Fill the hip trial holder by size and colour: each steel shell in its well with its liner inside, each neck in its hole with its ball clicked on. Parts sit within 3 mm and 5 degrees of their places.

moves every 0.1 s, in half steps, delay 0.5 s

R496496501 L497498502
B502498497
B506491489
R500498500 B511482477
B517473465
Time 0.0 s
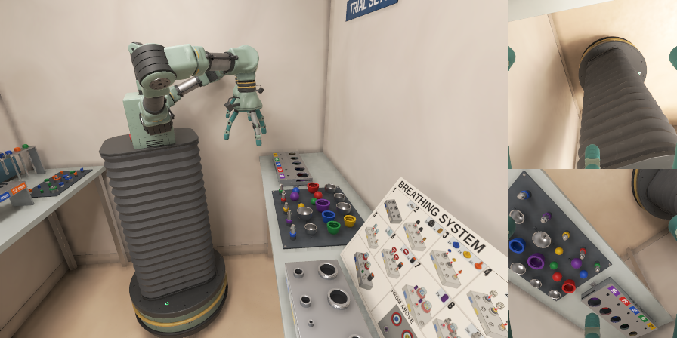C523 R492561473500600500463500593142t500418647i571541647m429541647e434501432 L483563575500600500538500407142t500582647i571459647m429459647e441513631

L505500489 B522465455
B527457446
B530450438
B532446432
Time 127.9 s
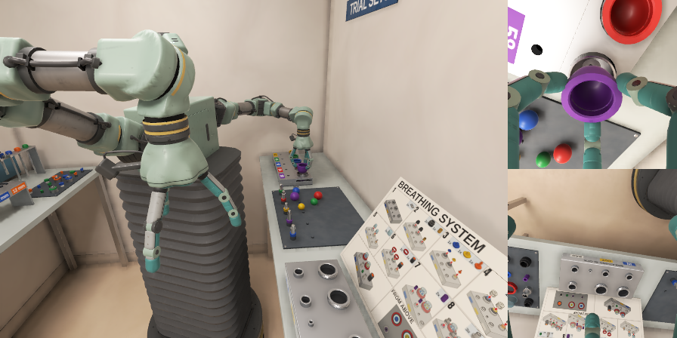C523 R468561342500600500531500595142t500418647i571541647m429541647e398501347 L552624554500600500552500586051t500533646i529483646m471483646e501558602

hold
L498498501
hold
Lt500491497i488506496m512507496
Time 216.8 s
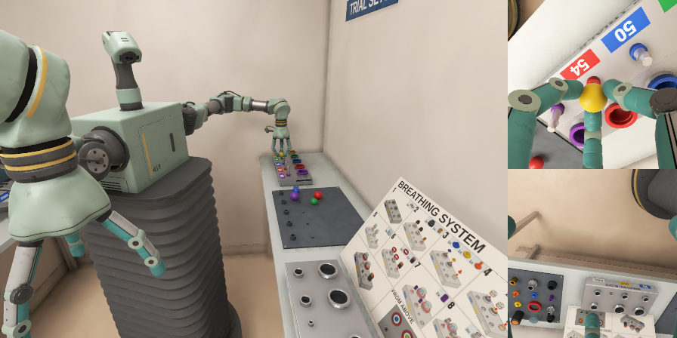C523 R444561316500600500531500595142t500418647i571541647m429541647e374501321 L528616579500600499513501599022t500520646i515491646m483491646e459548586

hold
hold
hold
hold
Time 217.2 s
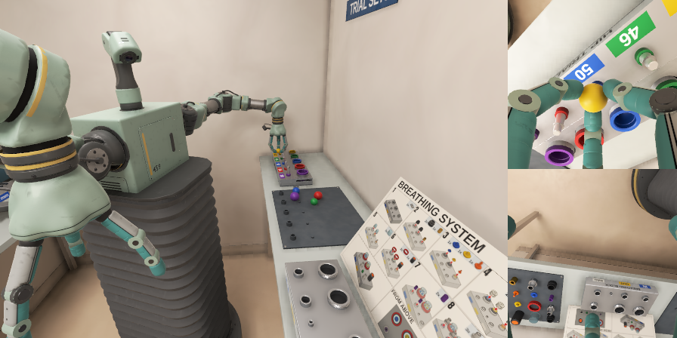C523 R444561316500600500531500595142t500418647i571541647m429541647e374501321 L525618597500600500514500599022t500520646i515491646m483491646e456547587

hold
L498496497
hold
hold
hold
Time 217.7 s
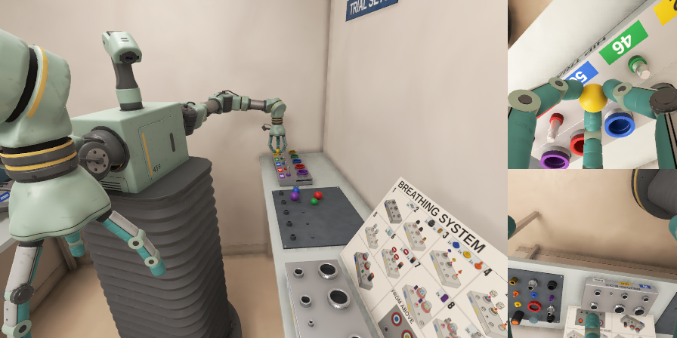C523 R444561316500600500531500595142t500418647i571541647m429541647e374501321 L525618598500600500514500599022t500520646i515491646m483491646e456547587

B500501500
B499508500
B497521500
Li487509493m514507493 B495536499
B494547499
B494552500
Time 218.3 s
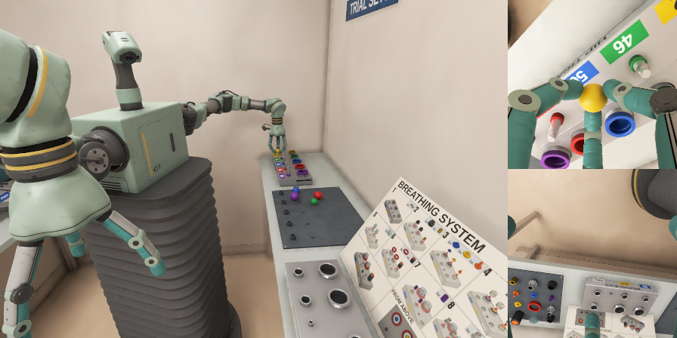C523 R444561316500600500531500595142t500418647i571541647m429541647e374501321 L525618598500600500514500599022t500520646i515491646m483491646e456547587

B494551500
B495544500
L496488488500500500500 B496532499
B498516500
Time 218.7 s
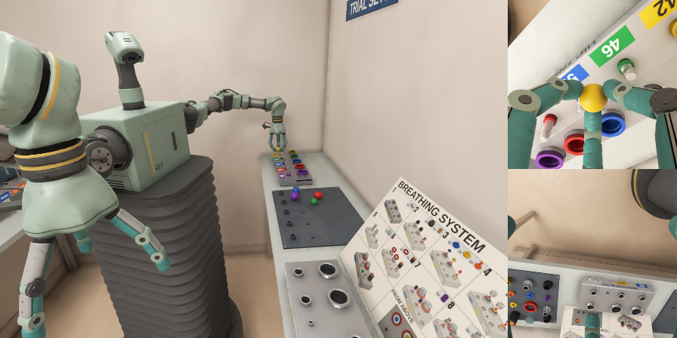C523 R445562321500600501531499595142t500418647i571541647m429541647e375501329 L526617604500600501514499599022t500520646i516491646m484491646e458547594

hold
hold
hold
hold
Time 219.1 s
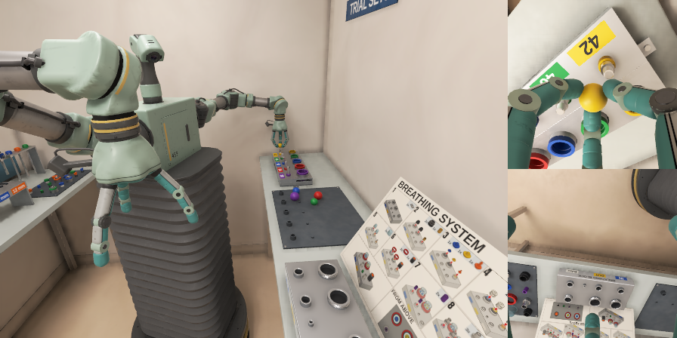C523 R450560347500600499531501595142t500418647i571541647m429541647e379501350 L531620628500600500514501599022t500519646i516491646m484491646e462547615

hold
Li486508492m513508493
hold
hold
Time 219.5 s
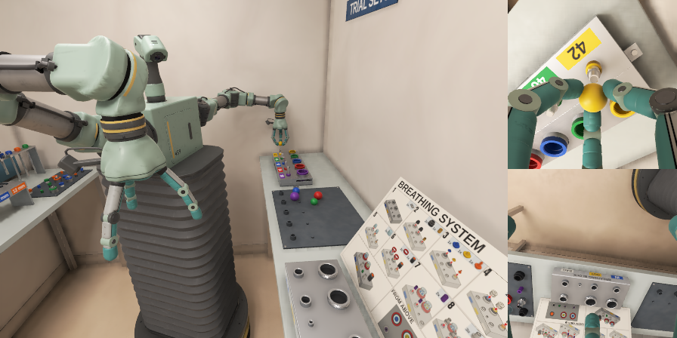C523 R450561348500600501531500595142t500418647i571541647m429541647e380501354 L531617630500600500514500599022t500519646i516491646m484491646e462547619

hold
hold
hold
hold
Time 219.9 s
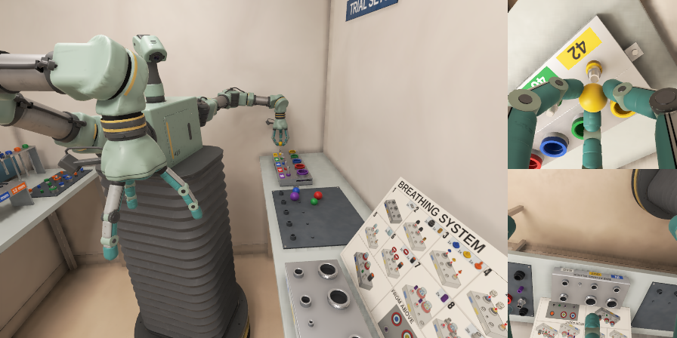C523 R450560349500600500531500595142t500418647i571541647m429541647e380501354 L532618631500600500514500599022t500519646i516491646m484491646e463547619

L497506502
L497512502
L497522502
L496528501
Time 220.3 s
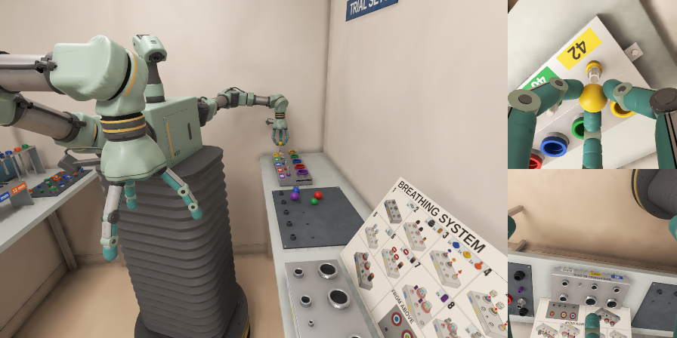C523 R450561348500600500531500595142t500418647i571541647m429541647e380501354 L531618630500600500514500599022t500520646i516491646m484491646e463547619

L497528499
L497520499
L497510499
L497502499
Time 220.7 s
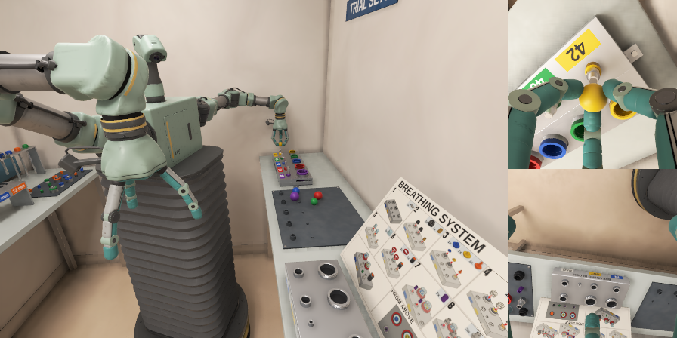C523 R450561349500600500531500595142t500418647i571541647m429541647e380501354 L531619631500600500514500599022t500520646i516491646m484491646e463548619

hold
hold
L497498499500498500500t500494498i493504497m507504497
Lt500501500i499500500m501500500
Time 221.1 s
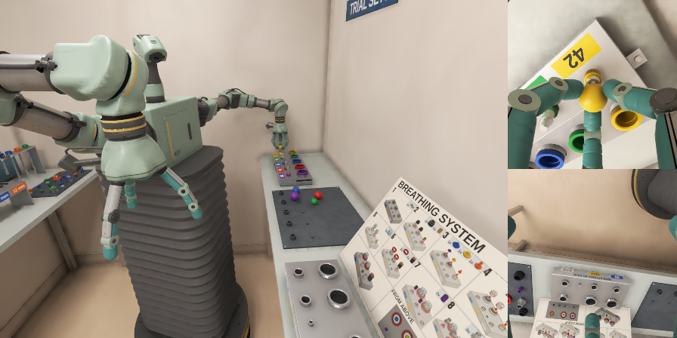C523 R450561349500600500531500595142t500418647i571541647m429541647e380501354 L531624631500600500514500599022t500520646i516491646m484491646e464548619

L497498499500496500500t500502500i501499500m499499500
Lt500503500i502499500m498499500
L498498501500496500500t500503500i503498500m497498500
L498496501500496500500t500504500i505497500m495497500
L500484500
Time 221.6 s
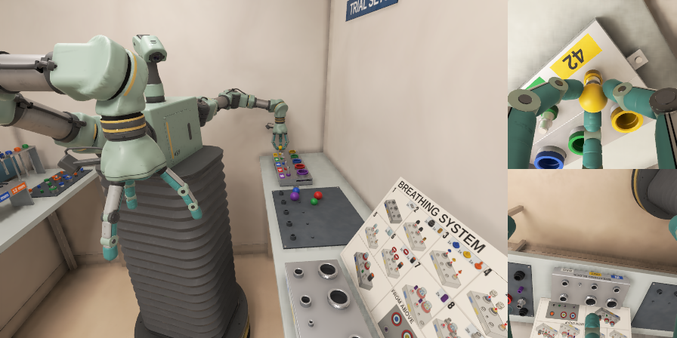C523 R450561349500600500531500595142t500418647i571541647m429541647e380501354 L531625631500600500513500599022t500520646i516491646m484491646e464548619

L499470498i503498500
L497462499
L497460499
L497472499
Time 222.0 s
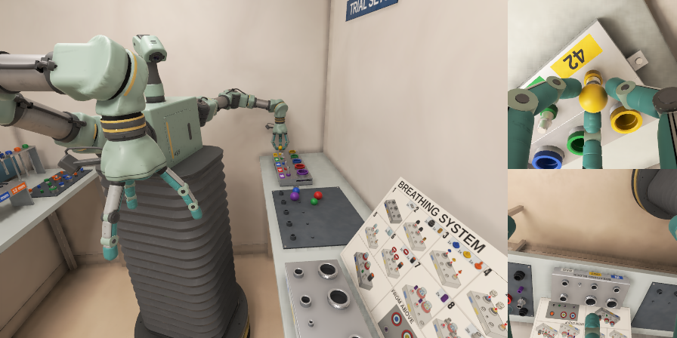C523 R450561349500600500531500595142t500418647i571541647m429541647e380501354 L531625631500600500511500599028t500523646i518490647m481489647e464548619

hold
hold
hold
hold
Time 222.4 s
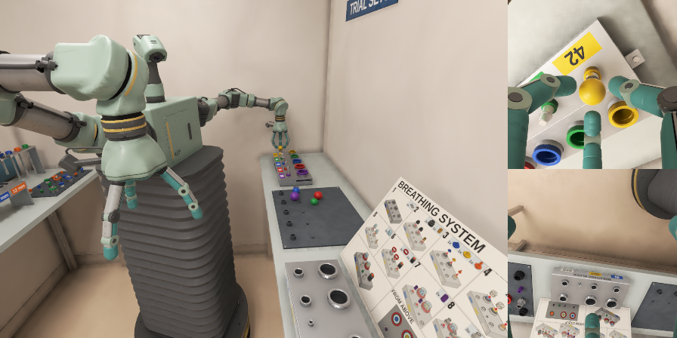C523 R450561349500600500531500595142t500418647i571541647m429541647e380501354 L531621631500600500510500600036t500526646i522487647m477487647e463548619

hold
Lt500495500i495503500m504502500
L497498499502500499500
L497502499m504502500
L497508499t500495500i495503500m504503500
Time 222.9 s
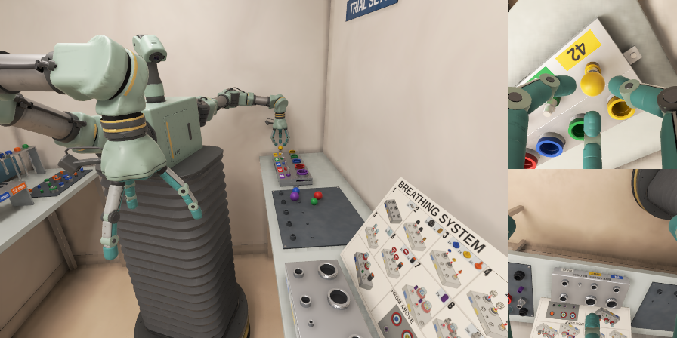C523 R450561349500600500531500595142t500418647i571541647m429541647e380501354 L531618631500600500510500599037t500526646i522487647m477487647e463547619

L497518499i495503500m504503500
L499524498t500496500i495503500m504503500
L497530499t500495500i495503500m505502500
L497532499i495503500m505502500
L497526499t500495498i492505496m508504496
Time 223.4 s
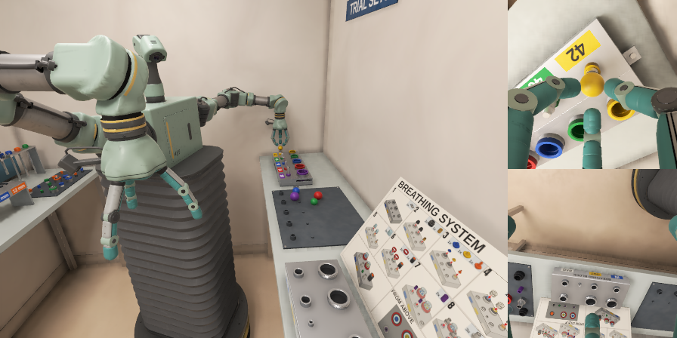C523 R450561349500600500531500595142t500418647i571541647m429541647e380501354 L531619631500600500510500599027t500521646i518490647m481489647e463547619

hold
hold
Li493504497m507504497
hold
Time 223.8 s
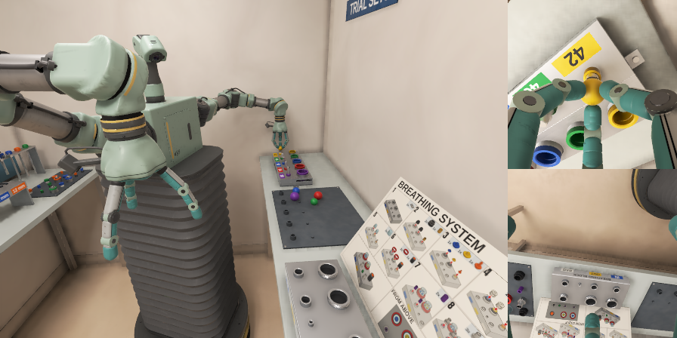C523 R450561349500600500531500595142t500418647i571541647m429541647e380501354 L531623631500600500510500600017t500516647i513492647m485491647e463548619

L498506501t500496498i495503498m505503498
L498490501t500499499i498501499m502501499
L500472500t500501500i501500500m499500500
L502458492500498500500t500502500i502499500m498499500
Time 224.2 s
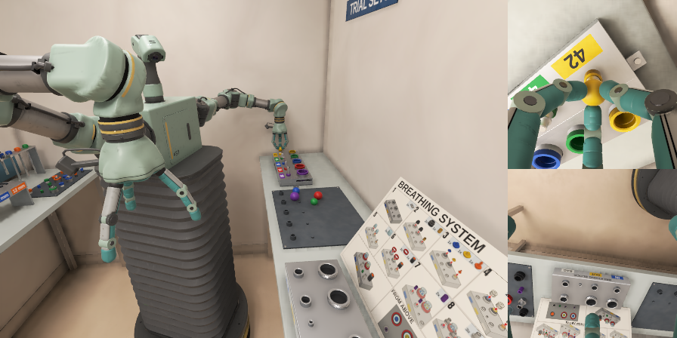C523 R450561348500600500531500595142t500418647i571541647m429541647e380501354 L531624631501600501510499600016t500516646i513493646m485492646e464548619

L501454477t500506500i506496500m495497500
L506468442500494500500t500512500i512493500m490493500
L511484407500492500500
L517494381500492500500
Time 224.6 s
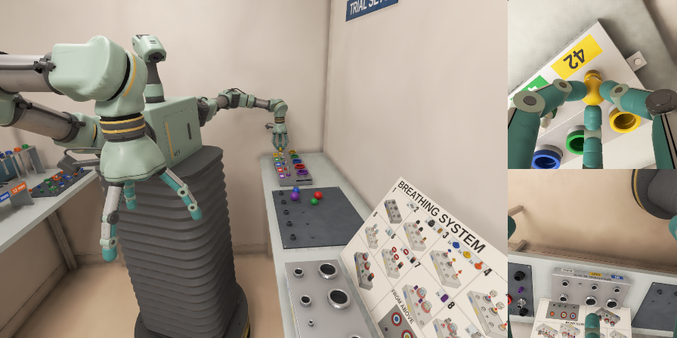C523 R450561348500600500531500595142t500418647i571541647m429541647e380501354 L531624631500600501510499599016t500516646i513493646m485492646e464548619

L518498375500492500500
L518498375497492499500
L518498375497492499500i501499500
L518498375500492500500
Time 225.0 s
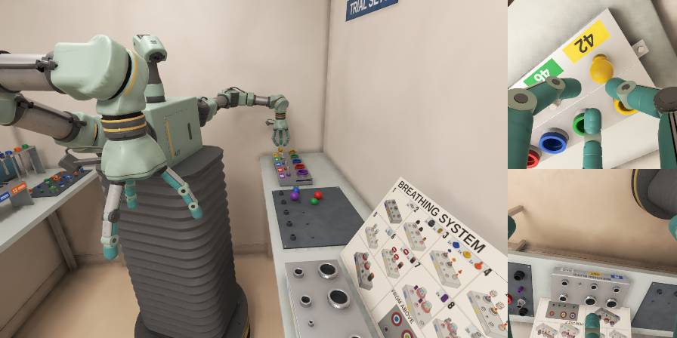C523 R450561349500600500531500595142t500418647i571541647m429541647e380501354 L532618625500600501508499600033t500525646i520488646m479488646e463547619

L518496375500492500500
L518496375500490500500
L518496378499490498500e567520463
L517498377500492500500
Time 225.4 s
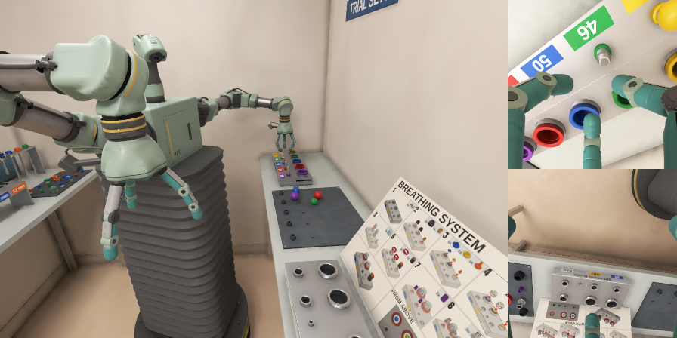C523 R450561348500600500531500595142t500418647i571541647m429541647e380501354 L536618603500600500502500600043t500529646i525486646m475485646e467549618

L518498378500492500500
L518498375498492501500
L519498377497492499500
L519498377499492498500
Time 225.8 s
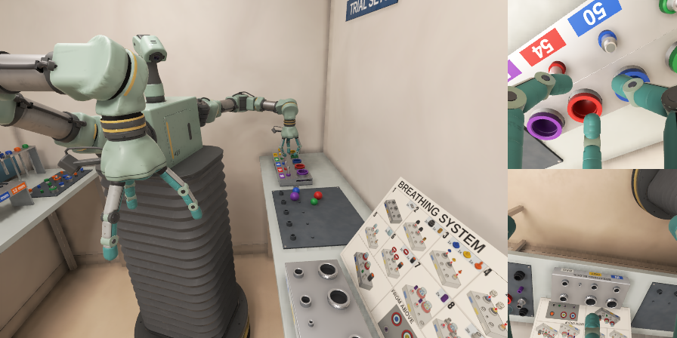C523 R450561349500600500531500595142t500418647i571541647m429541647e380501354 L540618580500600501497499600043t500529646i526485646m475485646e476553614

L518498378500492500500
L518496378500492500500
L518498378500492500500
L519498377499492498500
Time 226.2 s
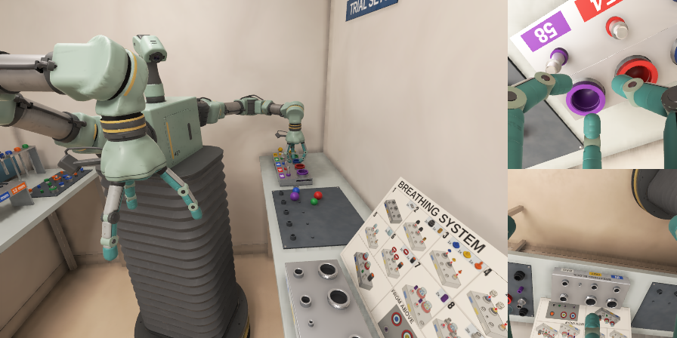C523 R450561348500600500531500595142t500418647i571541647m429541647e380501354 L544618558500600500491500600043t500529646i526485646m474485646e489557605

L519498377499492498500
L518500378500492500500
L516504379500492500500
L516514387500492500500
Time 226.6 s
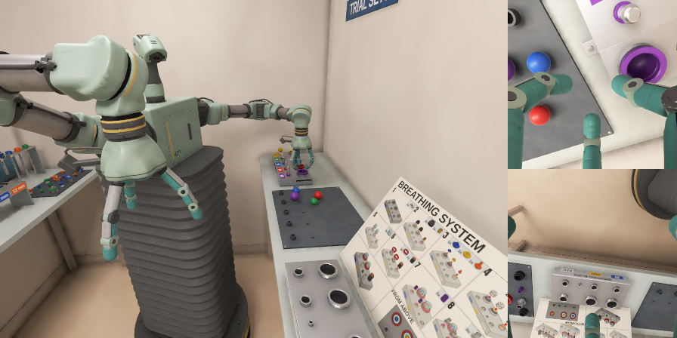C523 R450561348500600500531500595142t500418647i571541647m429541647e380501354 L548618535500600500486500599043t500529646i526485646m474485646e502561592

L515526399499492498500
L512538429499494498500
L506542459499494498500
L501530484
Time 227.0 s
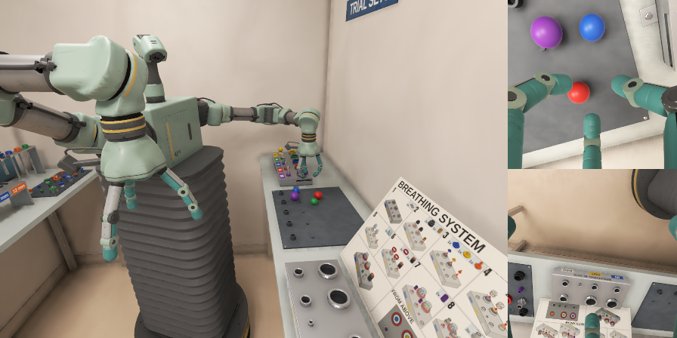C523 R450561348500600500531500595142t500418647i571541647m429541647e380501354 L551618513500600501481499598043t500529646i526485646m474485646e514564575

hold
hold
hold
hold
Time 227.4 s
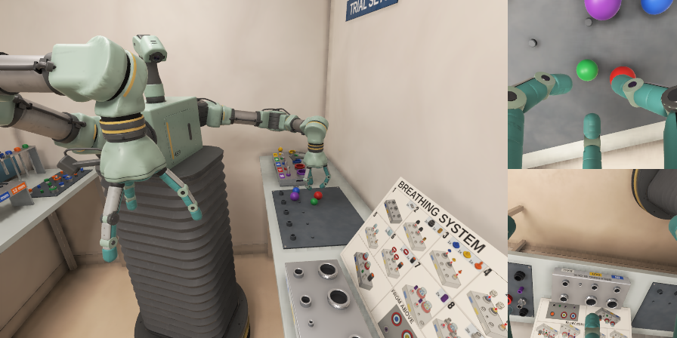C523 R450561348500600500531500595142t500418647i571541647m429541647e380501354 L554623495500600501477499597043t500529646i526485646m474485646e520567558

hold
hold
L499500506
hold
hold
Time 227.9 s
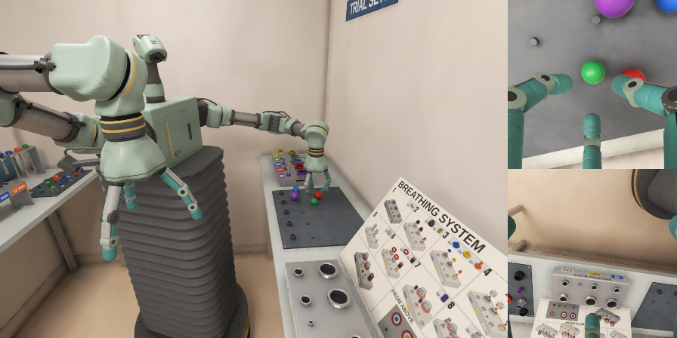C523 R450561348500600500531500595142t500418647i571541647m429541647e380501354 L554626494500600500475500597043t500529646i526485646m474485646e520570556

hold
L499518503
L498538504
L498554504
L499554503
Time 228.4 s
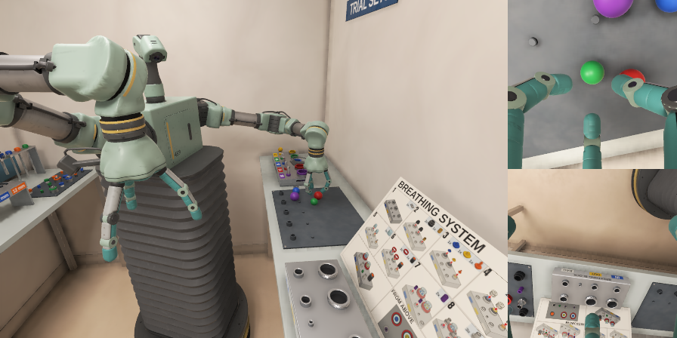C523 R450561348500600500531500595142t500418647i571541647m429541647e380501354 L555627494500600500475500597043t500529646i526485646m474485646e520570556

L498548501
L498536501
L497520502
hold
hold
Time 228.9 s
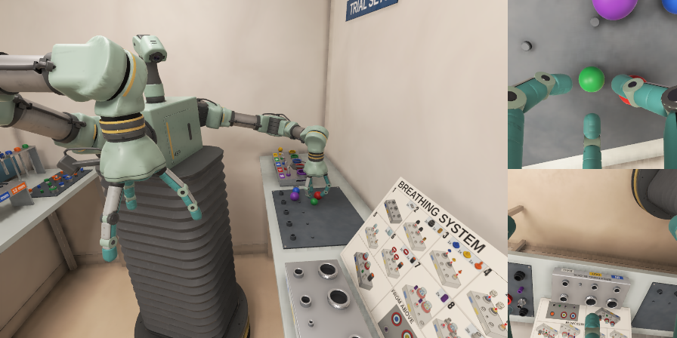C523 R450561348500600500531500595142t500418647i571541647m429541647e380501354 L555632495500600500475500597043t500529646i526485646m474485646e519574556

hold
Lt500497500i497502500m503502500
Lt500496500i496502500m504502500
Li496502500
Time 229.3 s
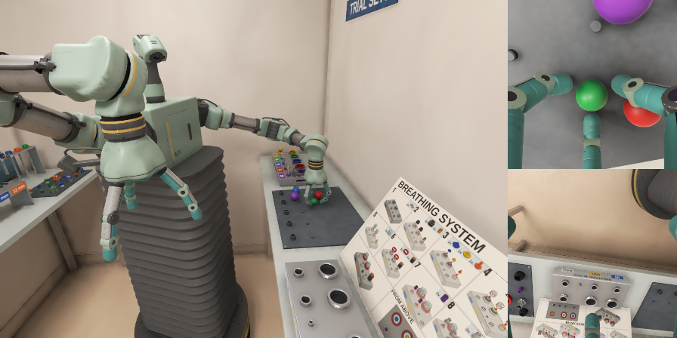C523 R450561348500600500531500595142t500418647i571541647m429541647e380501354 L555640495500600500475500597043t500529646i526485646m474485646e518578555

Lt500496500i496502500m504502500
Lt500496500i496502500m504502500
Lt500496500i496503500m504502500
Lt500496500i496503500m504503500
Lt500501500i499501500m500501500
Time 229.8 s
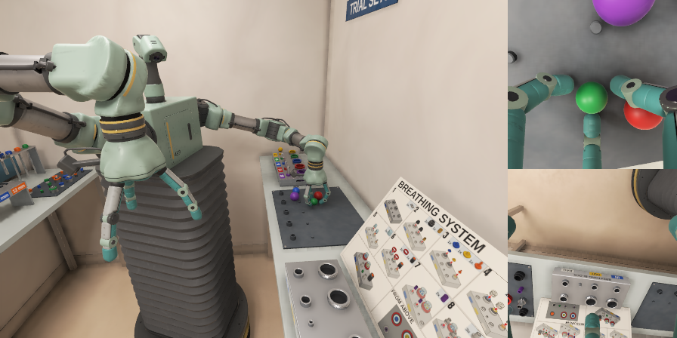C523 R450561348500600500531500595142t500418647i571541647m429541647e380501354 L554640495500600500475500597038t500527646i524486646m476486646e518578555

Lt500496498i494503497m506504497
Lt500491496i488507494m512506494
L498496501t500488495i485508492m515508492
L498480501498502501500i486508493
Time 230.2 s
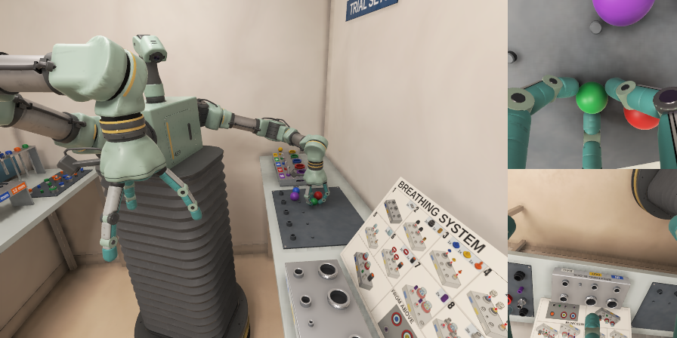C523 R450561348500600500531500595142t500418647i571541647m429541647e380501354 L554640495500600500475500597029t500522646i520488647m480488646e518578555

L499462503498506501500
L498436508500508500500
L495418518500510500500m513507494
L491406540500512500500
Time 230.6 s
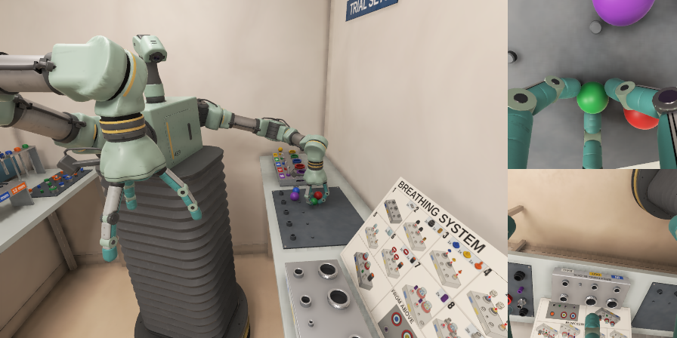C523 R450561348500600500531500595142t500418647i571541647m429541647e380501354 L554640495500600500475500597027t500521646i518490646m481490646e518578555

L488406567500514500500
L481428596500514500500
L478454615500516500500
L474478628498516501500
